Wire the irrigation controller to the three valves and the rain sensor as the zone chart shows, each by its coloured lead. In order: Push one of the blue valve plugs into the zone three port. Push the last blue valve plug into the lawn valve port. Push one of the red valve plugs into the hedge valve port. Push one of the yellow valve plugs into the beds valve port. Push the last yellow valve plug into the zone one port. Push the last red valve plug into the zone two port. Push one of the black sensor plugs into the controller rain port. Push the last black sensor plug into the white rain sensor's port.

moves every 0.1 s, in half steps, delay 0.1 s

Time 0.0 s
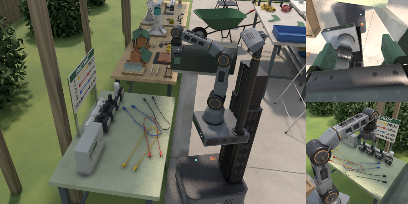C534 R546708681500600500486500599094e620688652

hold
B500500503
B500500510
B500500520
B500500531
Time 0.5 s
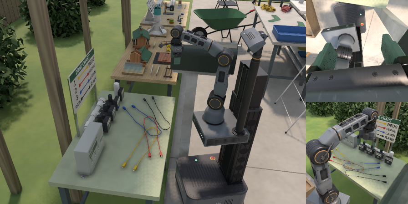C534 R545708679500600500484500599094e620688652

B500500540
R500500498 B500500549
B500500556
B500500563
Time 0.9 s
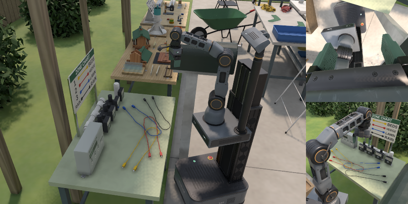C534 R543708668500600500472500596094e620688650

B500500569
B500500574
B500500579
B500500582
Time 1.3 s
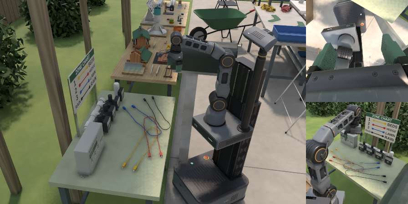C534 R542708649500600500453500588094e621688648

B500500583
B500500583
B500500583
B500500581
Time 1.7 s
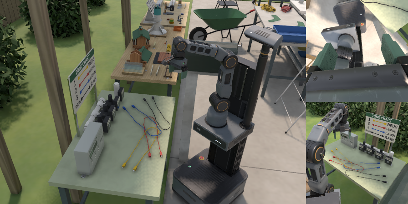C534 R546708627500600500433500574094e623688645

B500500578
B500500573
B500500566
B500500559
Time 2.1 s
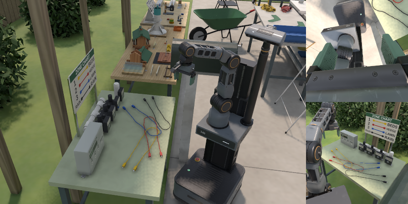C534 R554708608500600501418500557094e626688643

B500500552
B500500545
B500500535
B500500525
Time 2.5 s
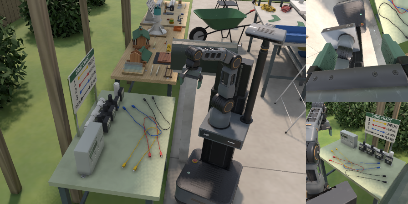C534 R562708597500600501410500544094e628688642

B500500515
R498500501 B501500506
B509500501
B524500499
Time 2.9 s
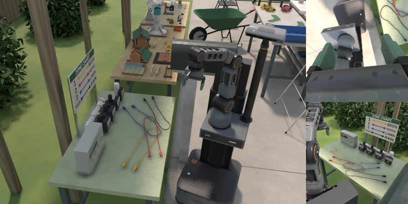C534 R564708595500600500409500541094e628688642

B539500499
B550500499
B556500499
B557500499
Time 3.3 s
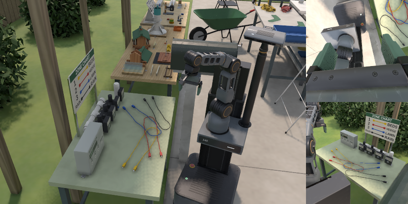C534 R557708579500600500409500541094e622688628

B553500499
B545500500
B532500500
B516500500
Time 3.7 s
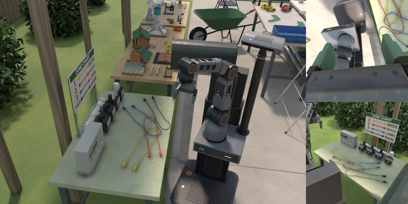C534 R548708559500600501409500541094e613688608

B505500496
B501500489
B501500477
B503500466
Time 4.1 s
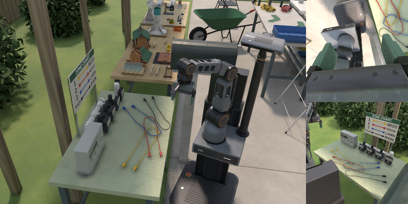C534 R546708558500600500410500543094e611688604

R498500501 B504500455
B505500447
R498500501 B506500439
B507499433
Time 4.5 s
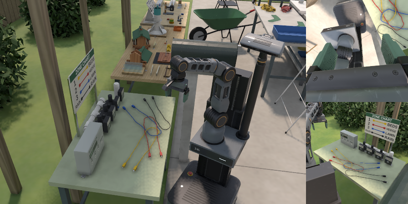C534 R538708567500600500416500555094e609688603

B507499427
B507499423
B508499419
B508499417
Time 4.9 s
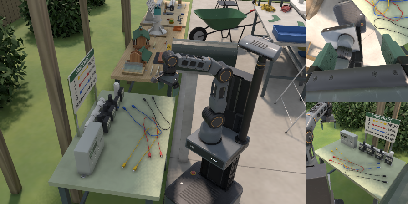C534 R527708583500600500430500572094e605688603

B508499418
B508499420
B507499422
B507499427
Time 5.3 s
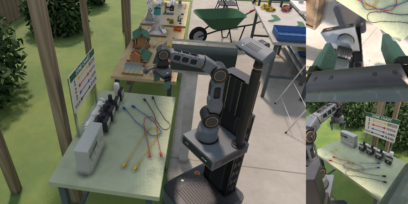C534 R520708602500600500449500586094e600688603

B506499433
B506499440
B505499448
B504499457
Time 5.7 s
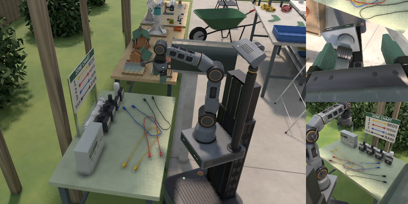C534 R518708619500600500467500594094e596688604

B503499467
B502500477
B501500488
R500500498
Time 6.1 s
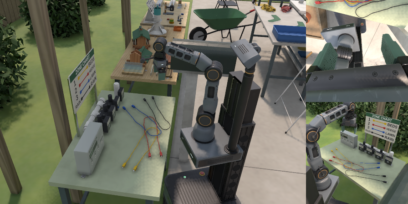C534 R517708627500600500476500597094e594688605

hold
hold
hold
R491518510500504502460
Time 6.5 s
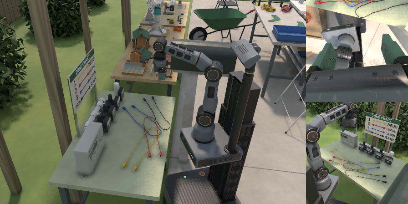C534 R518708627500600500476500597094e594688605

R481538519500508504500
R468558530498514506500
R460572536497520510500
R458582542499524512500
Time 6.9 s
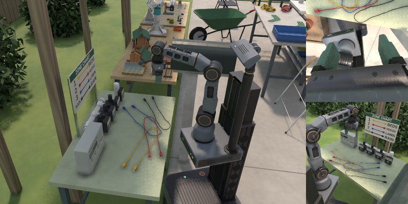C534 R513717631497600499483500599078e593688605

R456584544499526512500
R454586544499528514500
R451588545501528514500
R453588546501530514500
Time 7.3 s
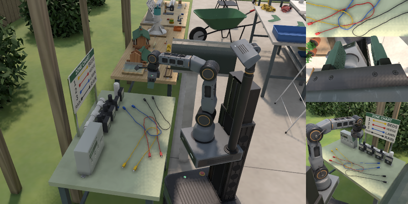C534 R503736640488599500503500600054e589688607

R453588546501530516500
R453588548503532516500
R453586548505532516500
R453586548505532514500
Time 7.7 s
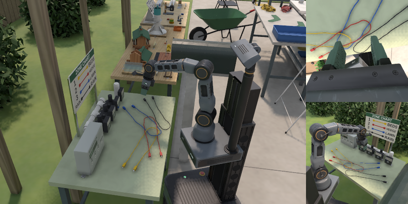C534 R494754650478597506525500597054e581689611

R453586548505530514500
R453586548507530514500
R453586548507530514500
R451582551507528512500
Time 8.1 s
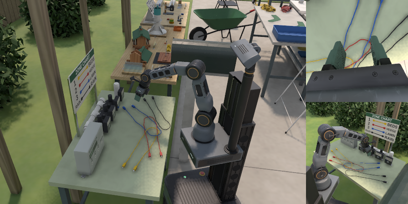C534 R484773660471594515546500589054e570692616

R447578555507526512500
R447568555507524510500
R449558553508522508500
R453546548506518508500
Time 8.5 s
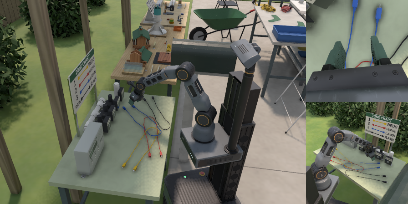C534 R474789672468591525561500579054e557699624

R458536542506512506500
R466524534504508504500
R475516525
R487508513
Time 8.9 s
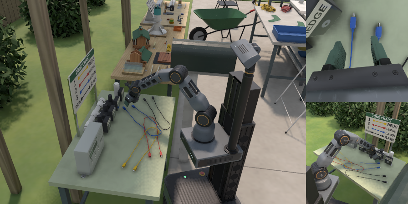C534 R466796680467589531568500573054e547707629

R496504504
hold
hold
R492512504500498500476
R482526507
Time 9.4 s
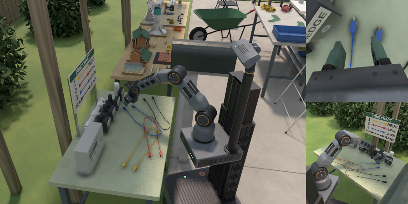C534 R465797681466589531568500573054e546709630

R475540511
R473544511
R477542511
R481536511
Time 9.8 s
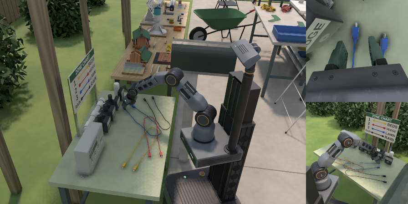C534 R460804683466589530567500574042e541715633

R487526509
R492518506
R496510504
hold
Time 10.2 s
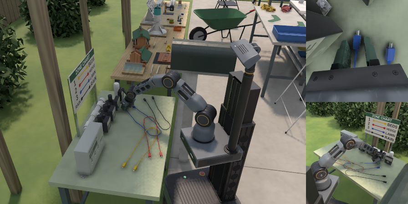C534 R457810685466589530567500574030e537720635

hold
R502500500500500500470
hold
R500500500
hold
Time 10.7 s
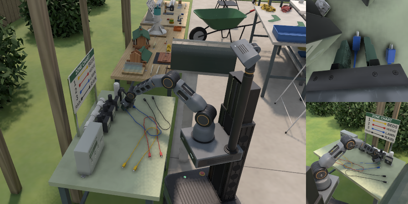C534 R457811685466589530567500574030e537720635

hold
hold
hold
hold
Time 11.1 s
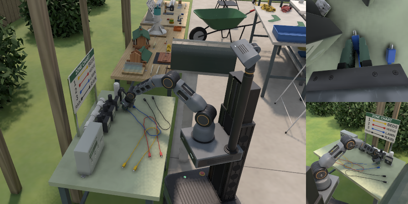C534 R457811685466589530567500574013e537720635

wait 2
R510484493500498500500
R523466483
R536444472500496500500
R542436462500494500500
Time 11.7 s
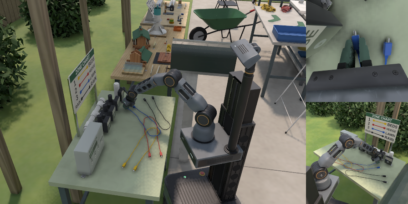C534 R460806683466589530566500575013e539717634

R543432444500490500500
R538436424500488498500
R525454407500488498500
R512474396500488498500
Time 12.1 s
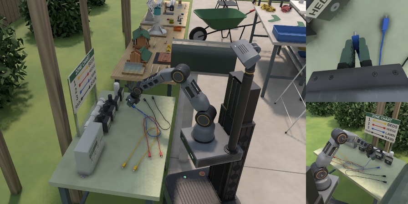C534 R468792670464589528561500579013e550704626

R498490392500486500500
R490498387498486500500
R488504387498486500500
R488504389500486500500
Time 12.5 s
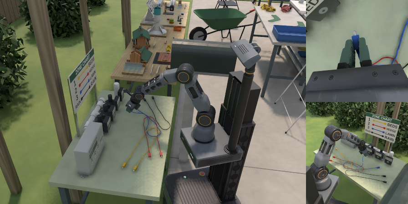C534 R468790646461589524553500585013e555698616

R488504389500486500500
R488504389498484500500
R490504389498484500500
R490504389500486500500
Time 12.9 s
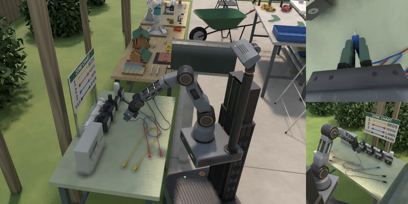C534 R465791623459589520543500590013e555697609

R488504389500486500500
R486504389500484500500
R488504391498484500500
R490502389498486500500
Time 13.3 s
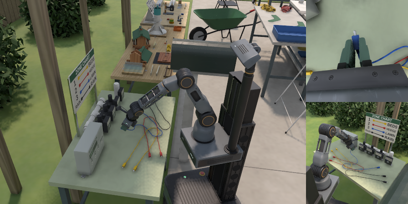C534 R463792599457589516533499594013e554698601

R490502389500488500500
R488504389500486500500
R488504391500486502500
R486504393498488502500
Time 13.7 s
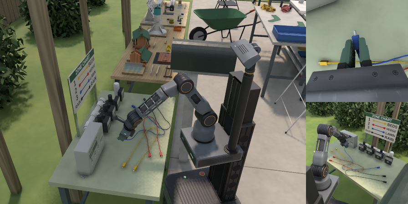C534 R460793576456589512524499597013e551701593

R475508401498490500500
R465514414500492500500
R455520440500494500500
R450522465
